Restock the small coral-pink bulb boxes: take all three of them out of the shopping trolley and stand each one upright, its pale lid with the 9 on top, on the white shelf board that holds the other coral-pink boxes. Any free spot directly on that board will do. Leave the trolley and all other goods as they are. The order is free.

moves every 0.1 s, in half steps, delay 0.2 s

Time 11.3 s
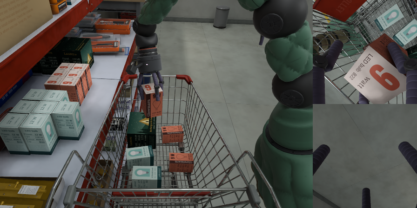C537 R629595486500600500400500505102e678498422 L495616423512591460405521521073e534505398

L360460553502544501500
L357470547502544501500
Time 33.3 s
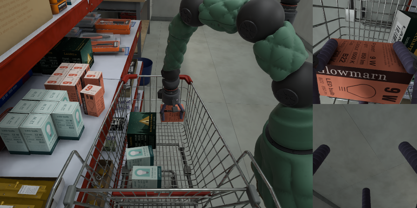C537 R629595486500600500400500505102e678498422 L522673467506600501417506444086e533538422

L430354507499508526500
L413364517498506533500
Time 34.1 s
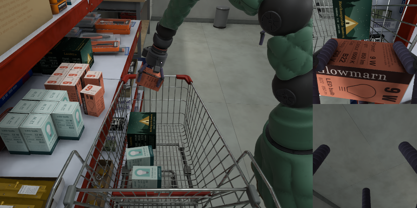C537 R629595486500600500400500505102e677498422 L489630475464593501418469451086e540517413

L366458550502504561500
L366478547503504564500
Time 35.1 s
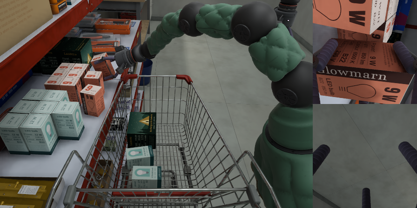C537 R629595486500600500400500505102e678498422 L437632492407536504467419451086e531557430

L489538498501502517500
L497522497
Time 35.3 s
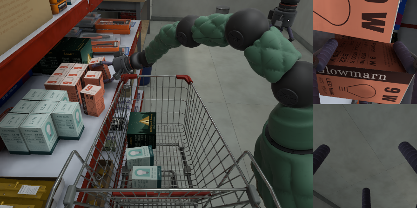C537 R629595486500600500400500505102e678498422 L434636493405530504472417451086e531562431

hold
L503502497
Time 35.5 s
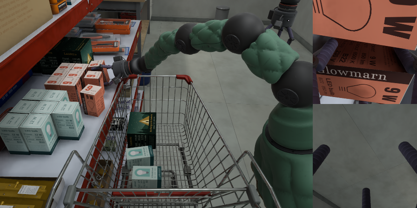C537 R629595486500600500400500505102e678498422 L433639493403526505475416451086e531568432

hold
hold
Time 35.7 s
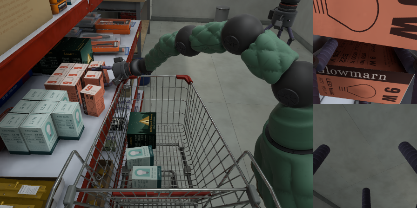C537 R629595486500600500400500505102e678498422 L433640493403524505476416451086e531570432

L503502497500500500515
hold
hold
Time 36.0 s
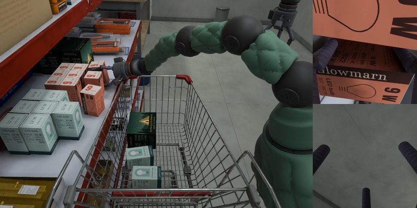C537 R629595486500600500400500505102e678498422 L433640493403524505476416451086e531571432

hold
hold
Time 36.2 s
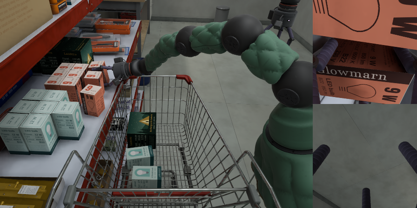C537 R629595486500600500400500505102e678498422 L433640493403524505477416451086e531571432

hold
hold
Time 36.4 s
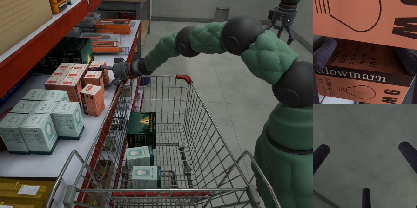C537 R629595486500600500400500505102e678498422 L433641493403524505476416451099e531571432

hold
L511486496
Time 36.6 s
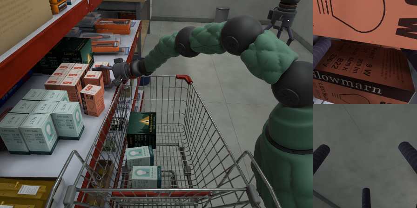C537 R629595486500600500400500505102e678498422 L433641493403524505476416451101e531571432

L529470494
L550450491
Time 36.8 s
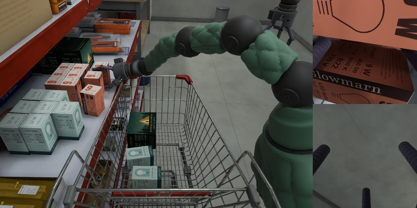C537 R629595486500600500400500505102e678498422 L434640493403524505476416451101e531571432

L569436491
L579428492
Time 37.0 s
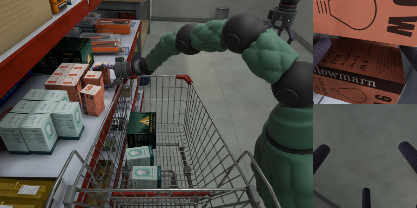C537 R629595486500600500400500505102e678498422 L437637492403524505476416451102e532566431

L583426493
L580426493
